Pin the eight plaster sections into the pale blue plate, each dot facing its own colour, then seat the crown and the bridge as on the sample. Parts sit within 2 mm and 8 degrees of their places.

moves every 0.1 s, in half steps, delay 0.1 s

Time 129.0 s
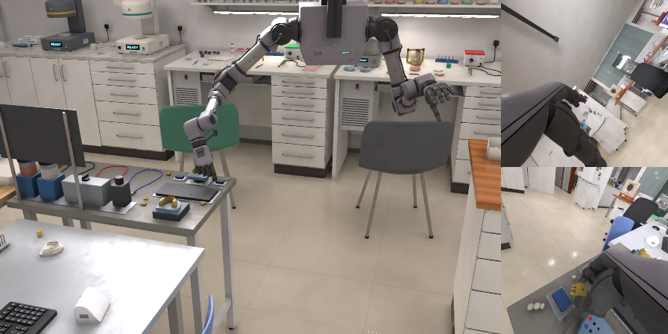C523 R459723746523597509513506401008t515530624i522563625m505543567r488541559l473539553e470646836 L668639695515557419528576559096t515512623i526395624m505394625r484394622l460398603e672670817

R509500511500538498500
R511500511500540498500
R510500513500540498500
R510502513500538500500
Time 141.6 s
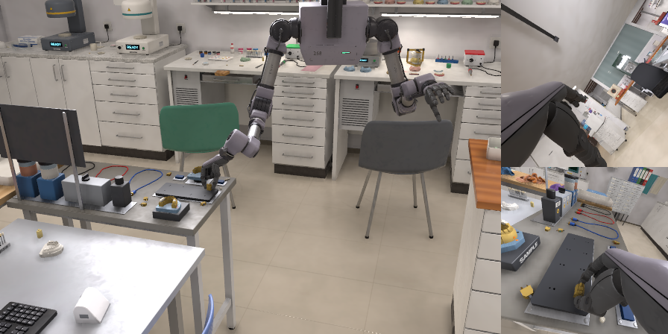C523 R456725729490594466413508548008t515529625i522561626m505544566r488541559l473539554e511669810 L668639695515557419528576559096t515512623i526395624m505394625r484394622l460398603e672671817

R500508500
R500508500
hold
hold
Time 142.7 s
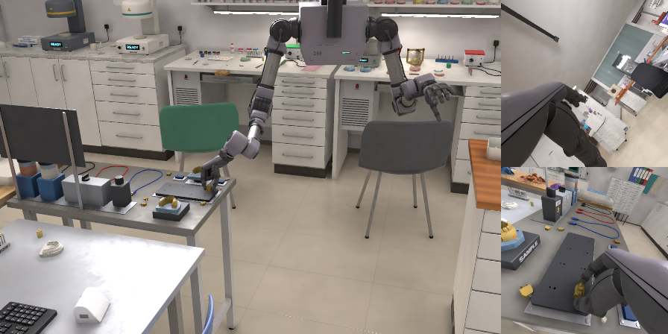C523 R456726729490594466413508548010t515527625i522561626m505544566r488541559l473539554e511669809 L668639695515557419528576559096t515512623i526395624m505394625r484394622l460398603e672671817

Rt501495500i501507500
Ri501510500m500499504r500499503l500499503
Ri501510500m500500506r500499505l500499504
R500502500t500500499i501508500m500500506r500499505l500499504
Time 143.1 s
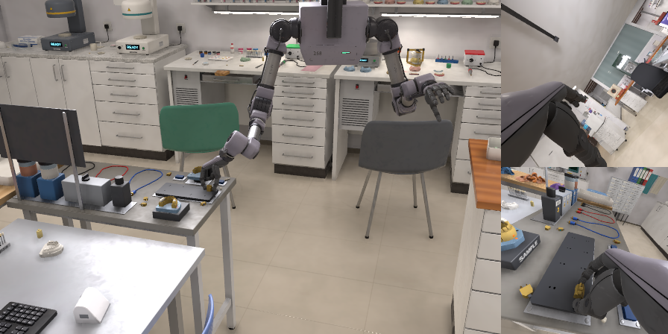C523 R456726729490594466413508548015t515524625i522564625m505544566r488541559l473538554e511669809 L668639695515557419528576559096t515512623i526395624m505394625r484394622l460398603e672671817

Rm500500504r500500504
hold
Ri500502501l500500501
Rm500500501
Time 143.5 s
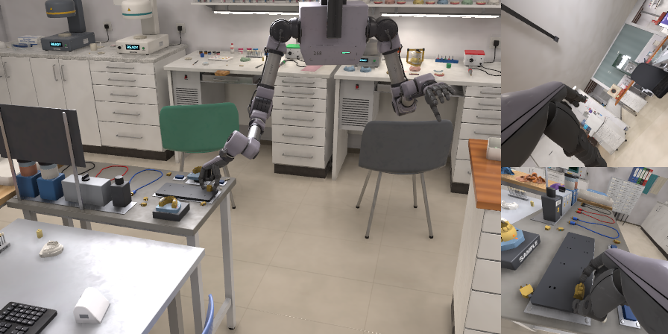C523 R456726729490594466413508548019t515523624i523571625m505543573r489540566l473537559e511669809 L668639695515557419528576559096t515512623i526395624m505394625r484394622l460398603e672671817

Ri500501501
Ri500501501
hold
R500494500500500500500i500500501
R500480500
R500474500502494500500i500499499
R498482498504484502500i500498499
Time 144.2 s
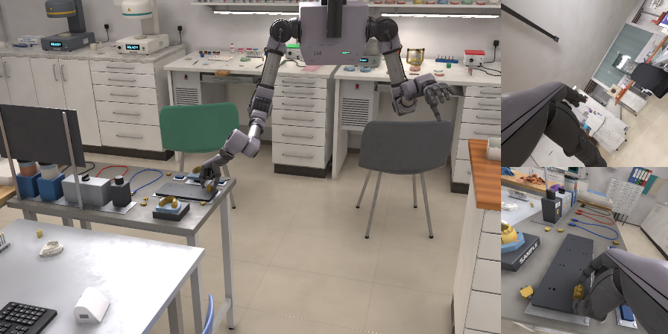C523 R456724729489594467413507548019t515524624i523571627m505543574r489540566l473537559e511669810 L668639695515557419528576559096t515512623i526395624m505394625r484394622l460398603e672671817

R498492500506474503500t500502500i500496499
R498494500508466503500
R498494500509462505500t500504500i500494499m500500497r500500497l500500498
R498496498509462505500t500501500i500499500m500501500r500499500l500501500
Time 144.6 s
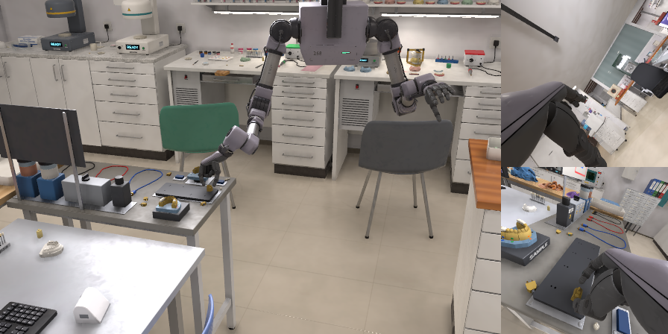C523 R455722729494595470405503531015t515525624i522567625m505543574r489540566l473537559e509669813 L668639695515557419528576559096t515512623i526395624m505394625r484394622l460398603e672671817

R498498498509462505500t500502500i500498500m500500501r500500501
R496496498510462503500t500504499i500496499m500500498r500500499l500500499
R498496500510462503500t499500500i500502500m500500501r500500501l500500501
R498496500509462505500i500503501m500500501r500500501
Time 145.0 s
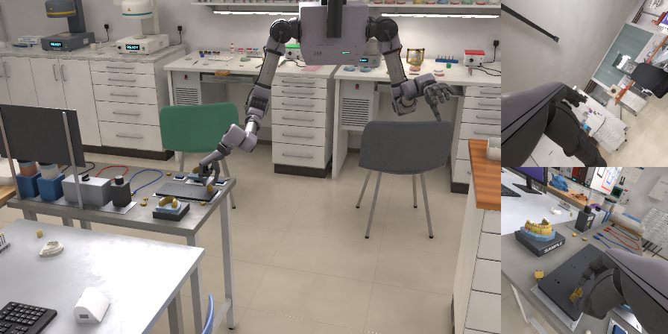C523 R455721729498597476400499504009t515529624i522563624m505544572r489540565l473538558e506669818 L668639695515557419528576559096t515512623i526395624m505394625r484394622l460398603e672671817

R498496498507462505500l500500501
R498496498508462503500
R498496498510462503500
R498496498509460505500
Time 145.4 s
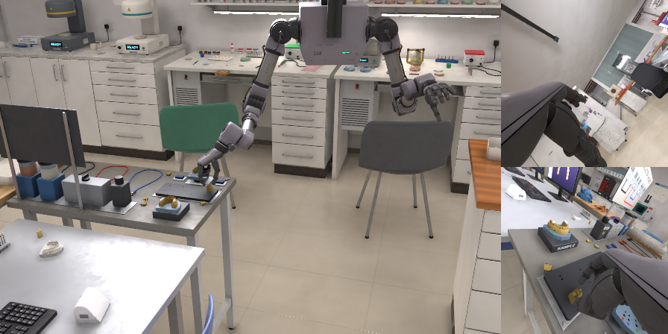C523 R455720729501598482403496477013t515527624i522566626m505544574r489540566l473538560e503668822 L668639695515557419528576559096t515512623i526395624m505394625r484394622l460398603e672671817

R498496498509462505500
R498496498510462503500
R499496496510462503500
R500496498510462503500
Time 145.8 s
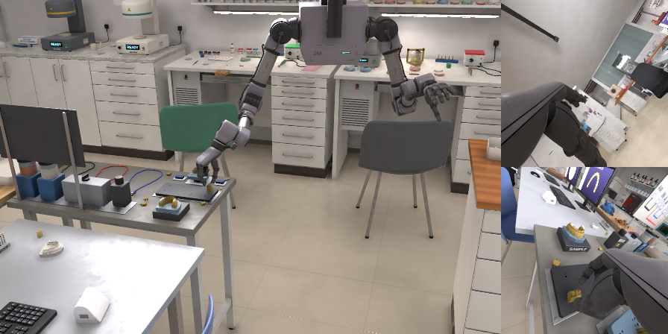C523 R455720728502599489413496451013t515527624i522566626m505544574r489540566l473538560e499667825 L668639695515557419528576559096t515512623i526395624m505394625r484394622l460398603e672671817

R500496498509462505500
R500498496509462505500
R500498496508462503500
R500500496508464503500
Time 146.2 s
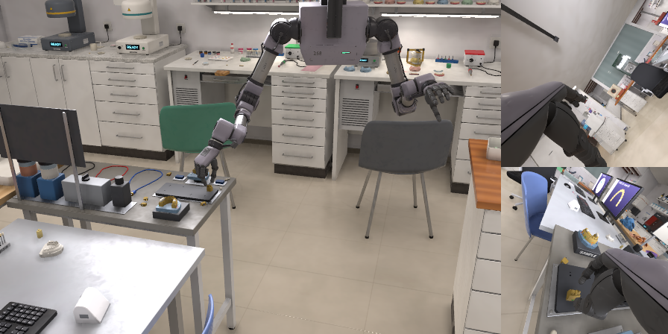C523 R455719728500600496430497429013t515527624i522566626m505544574r489540566l473538560e495665826 L668639695515557419528576559096t515512623i526395624m505394625r484394622l460398603e672671817

R500504498508470503500
R502508498506478503500
R502508498504486500500
R500506500
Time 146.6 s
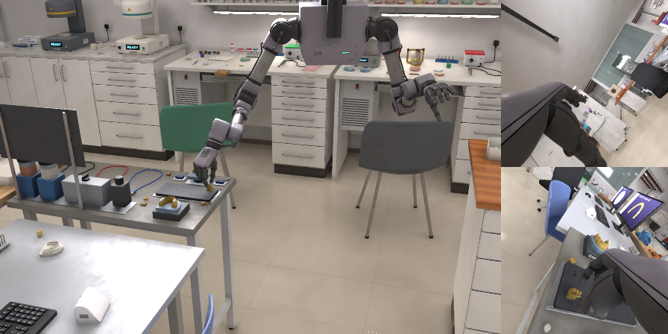C523 R455720728498600501445500416013t515527624i522566626m505544574r489540566l473538560e493664826 L668639695515557419528576559096t515512623i526395624m505394625r484394622l460398603e672671817

hold
hold
hold
R500514500500502500500
R500524500500504498500
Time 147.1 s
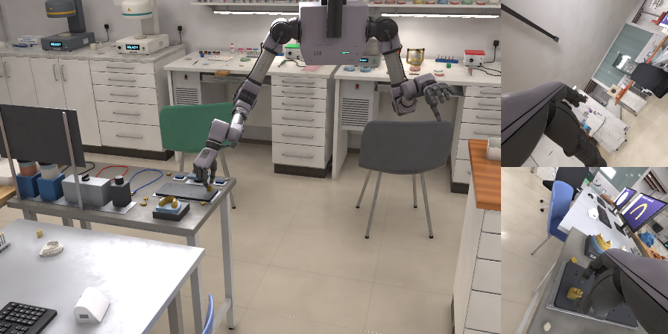C523 R455721728498600501446500416013t515527624i522566626m505544574r489540566l473538560e493664826 L668639695515557419528576559096t515512623i526395624m505394625r484394622l460398603e672671817

R502528500
R500518500
R500510500
hold
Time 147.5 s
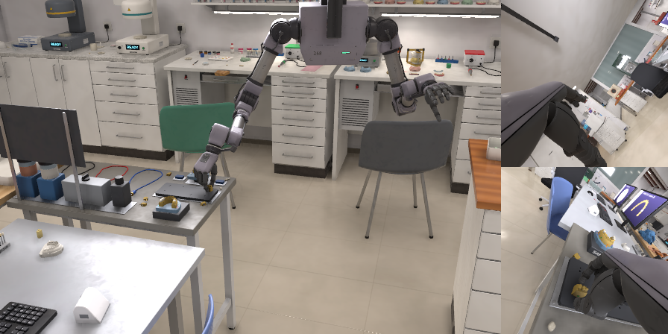C523 R455725728499600502445501417013t515527624i522566626m505544574r489540566l473538560e495665824 L668639695515557419528576559096t515512623i526395624m505394625r484394622l460398603e672671817

hold
Rt501501501i500497500
Rt500504501i499494500
Rt500505500
Rt500506500i499494500
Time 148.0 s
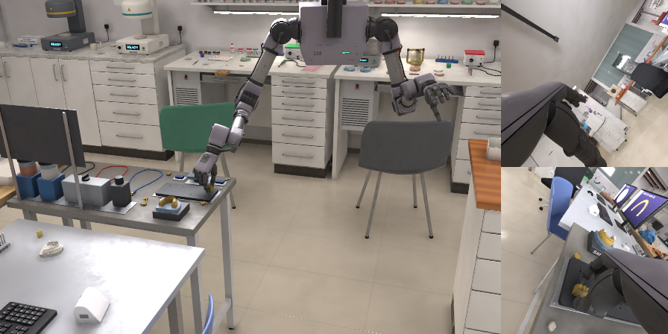C523 R455726728499600502444501417011t515528625i522564626m505544574r489540566l473538560e495665824 L668639695515557419528576559096t515512623i526395624m505394625r484394622l460398603e672671817

Rt500506500i499494500
Rt500503500i500499500
Rt501504498i500494497m500500499r500500499l500500499
Rt501508497i499491496m500500497r500500497l500500497
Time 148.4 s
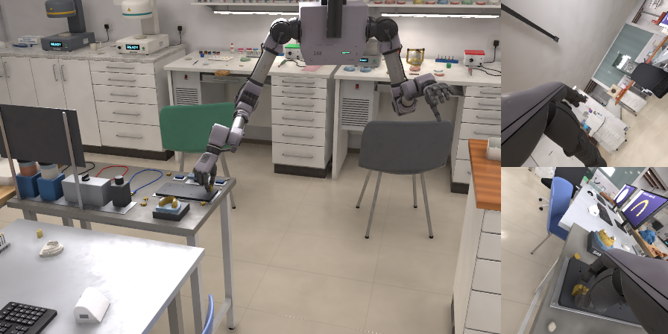C523 R455725728499600502445501417005t515532625i522560627m505544574r489540566l473538560e495665824 L668639695515557419528576559096t515512623i526395624m505394625r484394622l460398603e672671817

hold
R500494500m500500497r500500497l500500498
R500490500m500500497r500500497l500500498
R498486500m500500497r500500497l500500498
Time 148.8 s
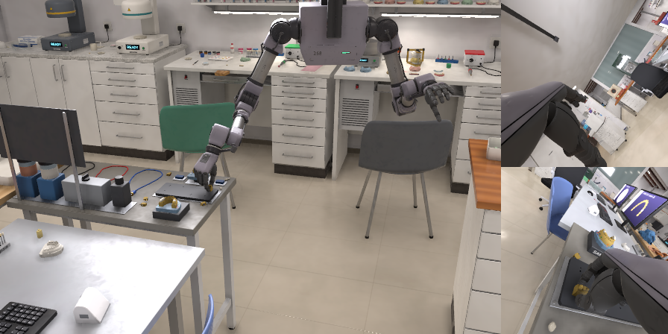C523 R455725728499600502445501417004t514533624i522559626m505544571r489540563l473538557e495665824 L668639695515557419528576559096t515512623i526395624m505394625r484394622l460398603e672671817

R500486502m500500497r500500497l500500498
R500482500
R500482500m500500497r500501498l500501498
R500488500
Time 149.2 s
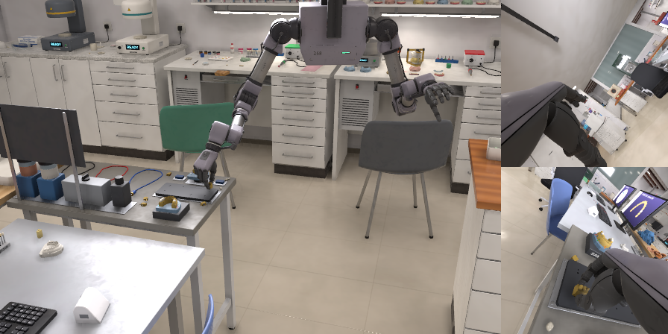C523 R455722728499600502445501417004t514533624i522559626m505544567r489540559l473538554e493664825 L668639695515557419528576559096t515512623i526395624m505394625r484394622l460398603e672671817

hold
Rt502508498i499491497m500501499r500501499l500501499
hold
R500498500
R497492508500506500500
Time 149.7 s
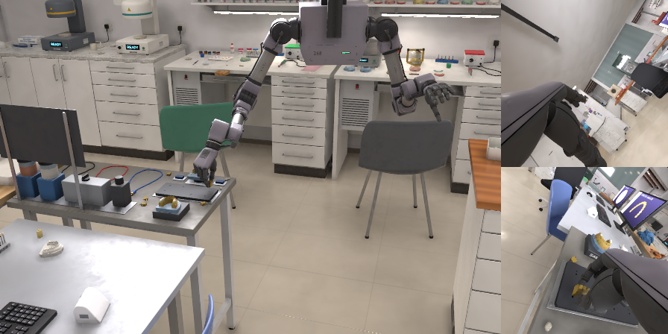C523 R455721728499600502445501417004t514533624i522559626m505544565r488542558l472539552e493664826 L668639695515557419528576559096t515512623i526395624m505394625r484394622l460398603e672671817

R496484516500514500500
R493484525500522500500
R492488531500530500500
R491492537500534502500
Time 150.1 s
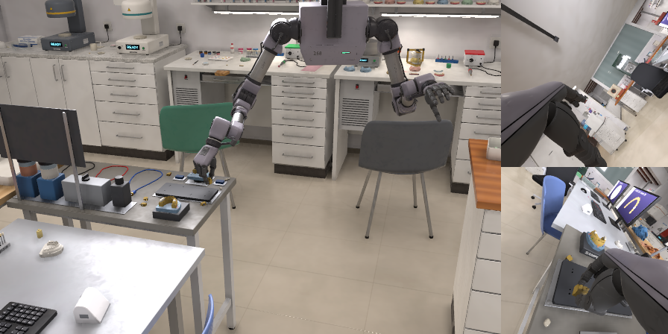C523 R455719730499600502439501421004t514533624i522559626m505545564r488542557l472540552e492664828 L668639695515557419528576559096t515512623i526395624m505394625r484394622l460398603e672671817

R491494537500536502500
R491496537500536500500
R492494533500538500500
R492494533500538502500
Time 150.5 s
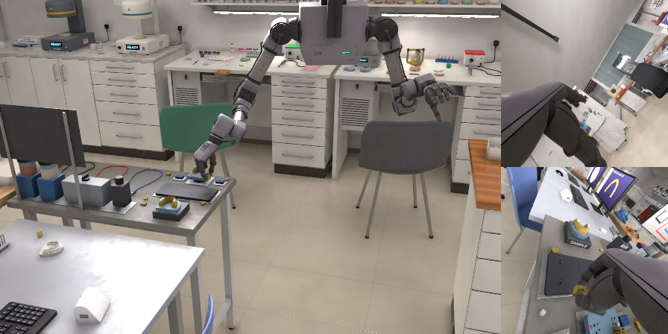C523 R453717737499600501422500437004t514533624i522559626m505545564r488542557l472540552e492664833 L668639695515557419528576559096t515512623i526395624m505394625r484394622l460398603e672671817

R494496533502536502500
R494496533502536500500
R492494531500536500500
R492494533500538500500
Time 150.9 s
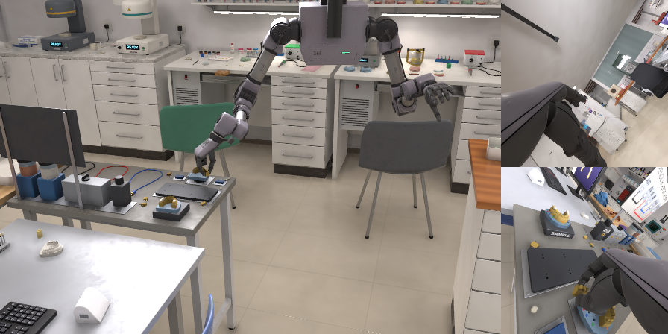C523 R451716745499600501407500463004t514533624i522559626m505545564r488542557l472540552e493664834 L668639695515557419528576559096t515512623i526395624m505394625r484394622l460398603e672671817

R492496533502536502500
R492494535502536502500
R492494533500536500500
R492498535500534500500
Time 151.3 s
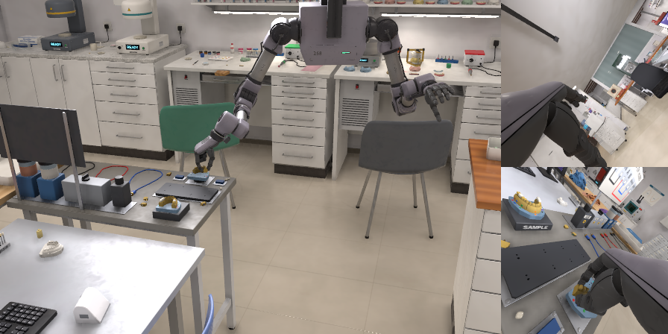C523 R449715752499600501401499488004t514533624i522559626m505545564r488542557l472540552e493664835 L668639695515557419528576559096t515512623i526395624m505394625r484394622l460398603e672671817

R492502531500530500500
R495506526502524500500t503508498
R496510518502516500500
R499518510500510500500
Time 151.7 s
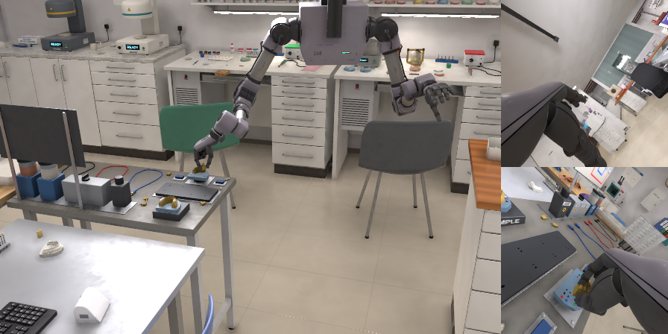C523 R448715759499600501401499510004t514533624i522559626m505545564r488542557l472540552e492664836 L668639695515557419528576559096t515512623i526395624m505394625r484394622l460398603e672671817

R499520506
R500514502
hold
hold
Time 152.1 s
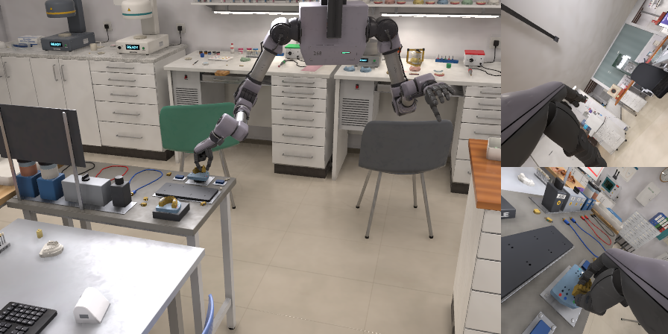C523 R448718760499600501401499515004t515533624i522559626m505545564r488542557l472540552e493664836 L668639695515557419528576559096t515512623i526395624m505394625r484394622l460398603e672671817

hold
R500504500502494500500
R500506502504490500500
R500506502
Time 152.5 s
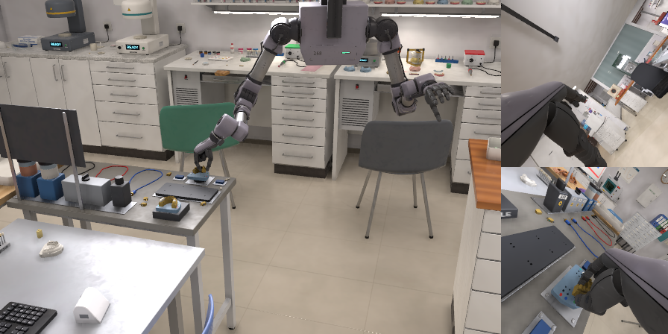C523 R447718760499600502401499513004t515533624i522559626m505545564r488542557l472540552e493664836 L668639695515557419528576559096t515512623i526395624m505394625r484394622l460398603e672671817

R500506502
R500504500
hold
hold
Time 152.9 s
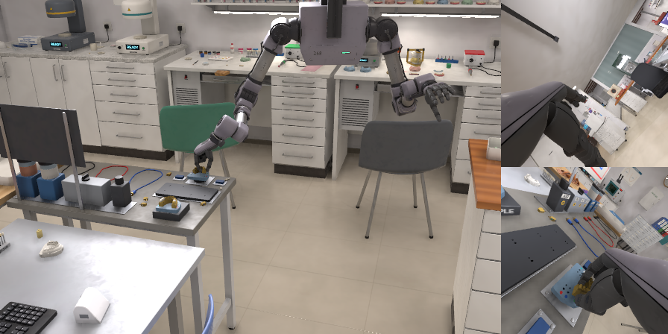C523 R447720761499600503401498510004t515533624i522559626m505545564r488542557l472540552e494664836 L668639695515557419528576559096t515512623i526395624m505394625r484394622l460398603e672671817

R500504500
R500506500
R500506500
R500506500
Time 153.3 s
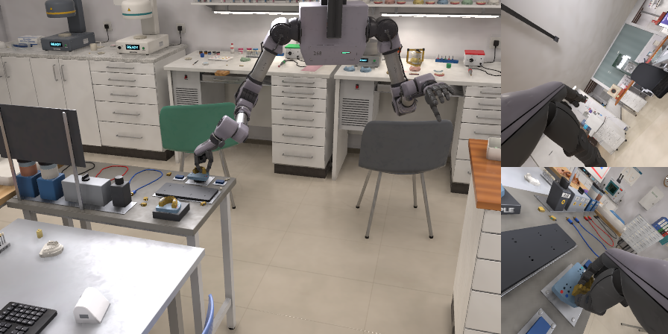C523 R448720761499600503401499510004t515533624i522559626m505545564r488542557l472540552e494665836 L668639695515557419528576559096t515512623i526395624m505394625r484394622l460398603e672671817

R500506500
R500506500
hold
hold
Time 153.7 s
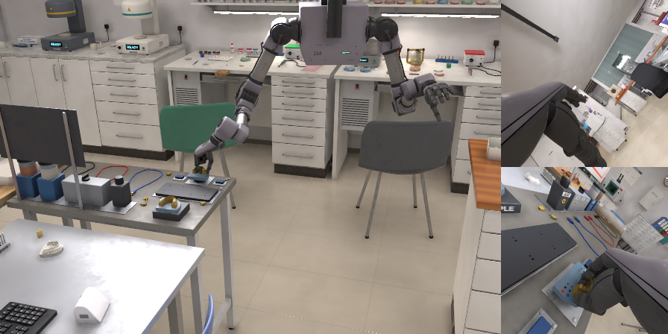C523 R448721761499600503401498510004t515533624i522559626m505545564r488542557l472540552e495665836 L668639695515557419528576559096t515512623i526395624m505394625r484394622l460398603e672671817

Rt501506498i500494498
Rt500502500i500498500
Rt500499500i500501500
R500502500
Rt500499500i500501500
Rt500499500i500501500
R500502500t500496500i500503500
Rt501494500i501505500
Rt501494500i501505500
Rt501495500i501504500
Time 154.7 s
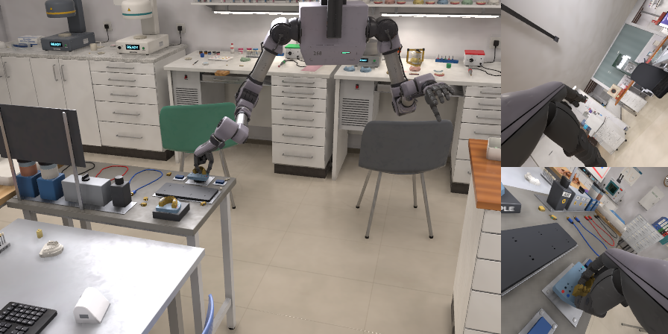C523 R447721760499600503401498510008t514530624i522562626m505545564r488542557l472540552e495665836 L668639695515557419528576559096t515512623i526395624m505394625r484394622l460398603e672671817

Rt500500501i500504500
Rt499502500
Rt500502500
hold
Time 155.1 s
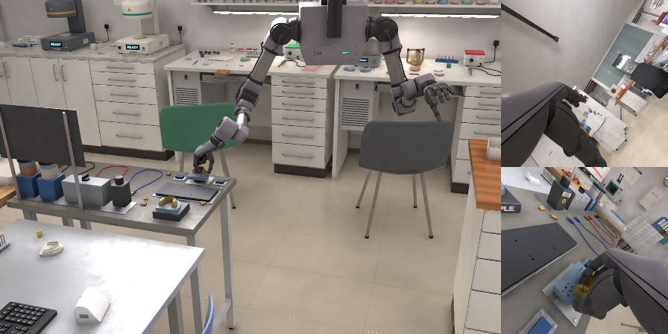C523 R448722760499600503401498510015t515525625i522566625m505545564r488542557l472540552e495665836 L668639695515557419528576559096t515512623i526395624m505394625r484394622l460398603e672671817

hold
R500490500i500500501
R500478500
R498464500i500499500m500499503r500499503l500499502
R500458500i500498500m500499505r500499505l500499504
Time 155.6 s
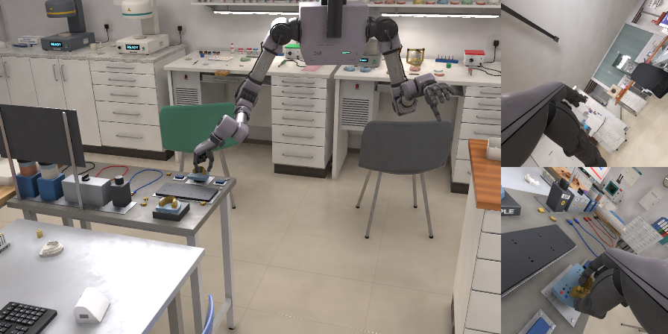C523 R447719760499600503401498510014t515527624i522567626m505545565r488542557l472540552e494665836 L668639695515557419528576559096t515512623i526395624m505394625r484394622l460398603e672671817

R500458500m500499507r500499506l500499505
R500464500i500499500m500500506r500499505l500499504
R500480500l500499503
R500492500500500500500m500500502r500500502
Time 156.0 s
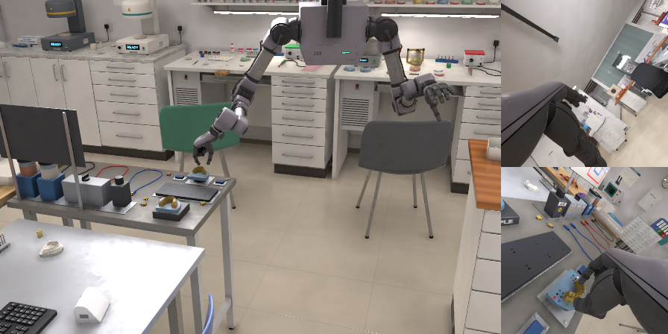C523 R447711760499600503401498510013t515527624i522565626m505543573r489540564l473538558e490662838 L668639695515557419528576559096t515512623i526395624m505394625r484394622l460398603e672671817

Rl500500501
hold
hold
B507494500
B518484500
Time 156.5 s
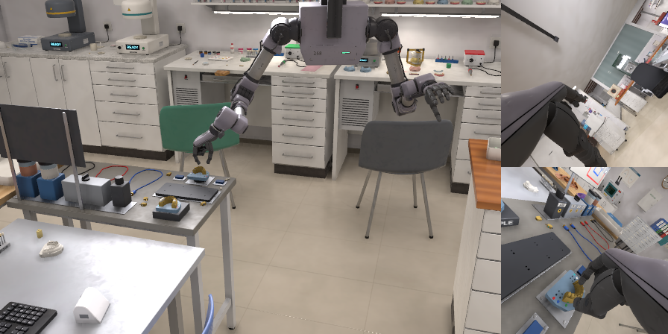C523 R447710760499600503401498510012t515527624i522565626m505543574r489540566l473538559e489662838 L668639695515557419528576559096t515512623i526395624m505394625r484394622l460398603e672671817

B530473501
B537466501
B538465501
B533469501
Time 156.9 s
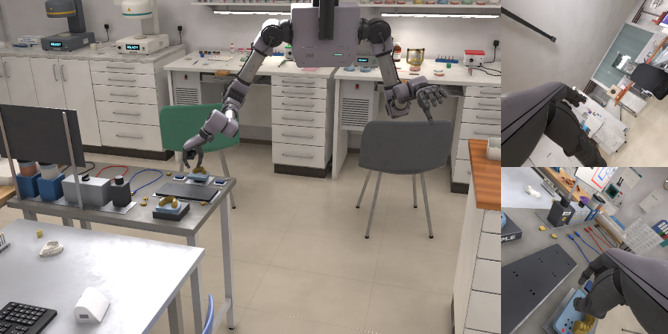C523 R438710750499600503401498510012t515527624i522565626m505543574r489540566l473538559e479662828 L658639685515557419528576559096t515512623i526395624m505394625r484394622l460398603e662671807

B524478501
hold
hold
hold
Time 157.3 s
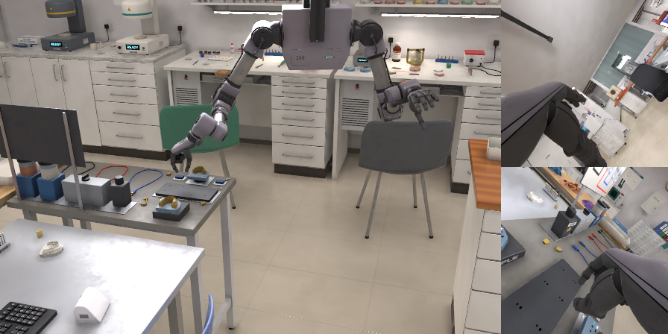C523 R427710740499600503401498510012t515527624i522565626m505543574r489540566l473538559e469662817 L648638675515557419528576559096t515512623i526395624m505394625r484394622l460398603e652671797

hold
hold
hold
hold
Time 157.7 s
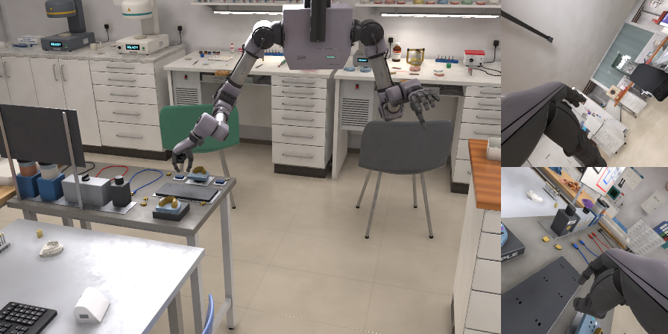C523 R428710741499600503400498510012t515527624i522565626m505543574r489540566l473538559e470662818 L649639676515557419528576559096t515512623i526395624m505394625r484394622l460398603e653671798

hold
R503496494500492500500i500501500
R507492489500484500500
R510496481500474500500
R513504477500468500500
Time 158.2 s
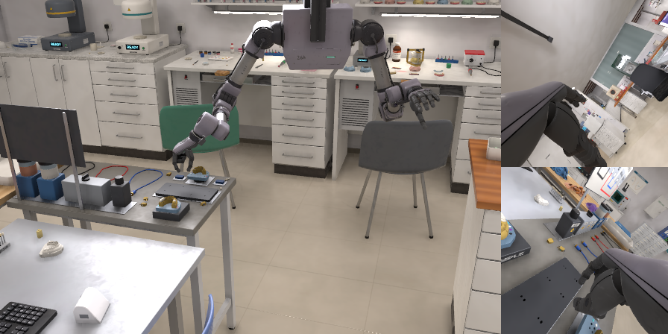C523 R429709739498600503400498502013t515527624i522566626m505543574r489540566l473538559e470662819 L649639676515557419528576559096t515512623i526395624m505394625r484394622l460398603e653671798

R515508476500462498500
R515508478500460498500
R511508477498460500500
R511508479498460500500
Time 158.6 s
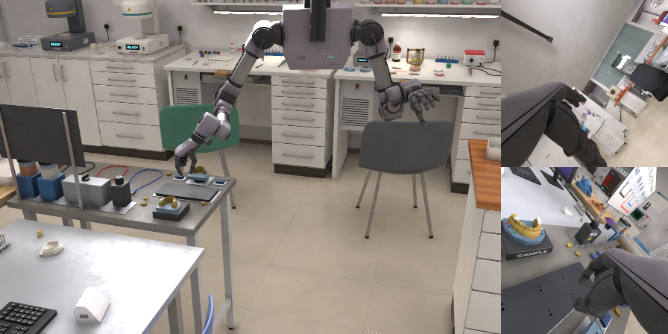C523 R432711735499600503402499479013t515527624i522566626m505543574r489540566l473538559e470662820 L649639676515557419528576559096t515512623i526395624m505394625r484394622l460398603e653671798

R513508479498460500500
R513508479500460498500
R513508479500460498500
R511508479498460500500
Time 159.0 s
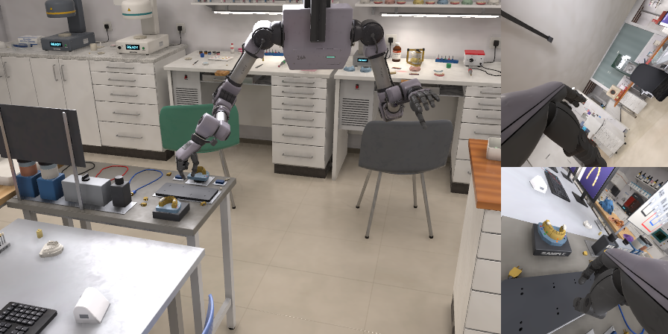C523 R434712730498600502412499453013t515527624i522566626m505543574r489540566l473538559e469661823 L649639676515557419528576559096t515512623i526395624m505394625r484394622l460398603e653671798

R510508481498460500500
R510508481500462498500
R510506481500460498500
R510506481498460500500
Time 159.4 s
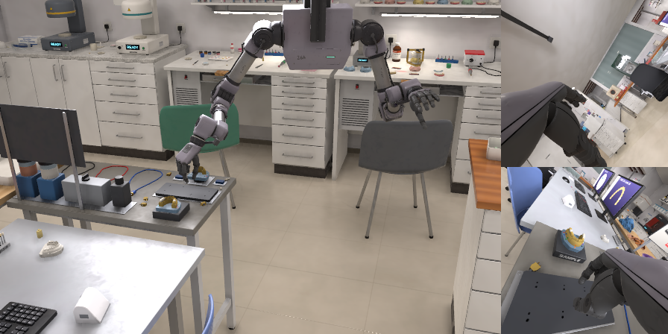C523 R437714726498600502428500430013t515527624i522566626m505543574r489540566l473538559e467659824 L649639676515557419528576559096t515512623i526395624m505394625r484394622l460398603e653671798

R510508481498460500500
R511508479498462498500
R511506479500462498500
R510506481500460498500
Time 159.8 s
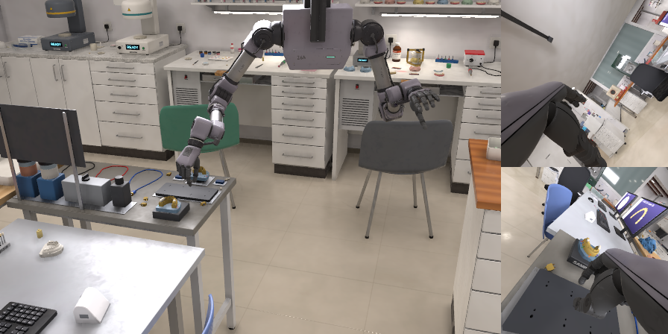C523 R439716721498600500454500411013t515527624i522566626m505543574r489540566l473538559e465658824 L649639676515557419528576559096t515512623i526395624m505394625r484394622l460398603e653671798

R510506481500460500500
R511506479498460500500
R511506479498462498500
R510508481500462498500
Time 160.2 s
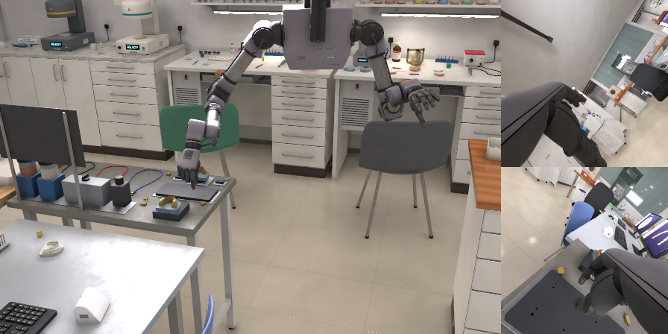C523 R441717717498600500481500402013t515527624i522566626m505543574r489540566l473538559e462656821 L649639676515557419528576559096t515512623i526395624m505394625r484394622l460398603e652671798

R511506479500460500500
R513508479500460500500
R513506479500460498500
R513508479500460498500
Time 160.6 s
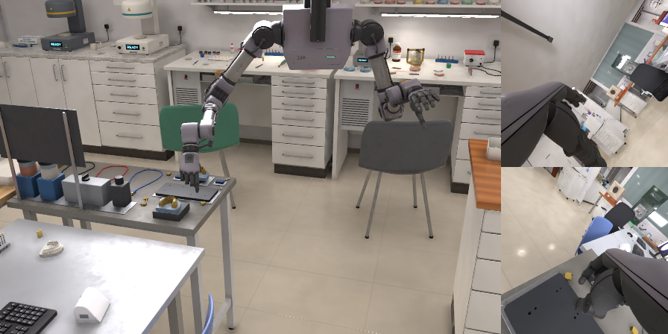C523 R444719713499600500509500400013t515527624i522566626m505543574r489540566l473538559e461656816 L649639676515557419528576559096t515512623i526395624m505394625r484394622l460398603e652671798

R513508477500460498500
R515508478500460500500
R515508476500460500500
R513508477500462500500
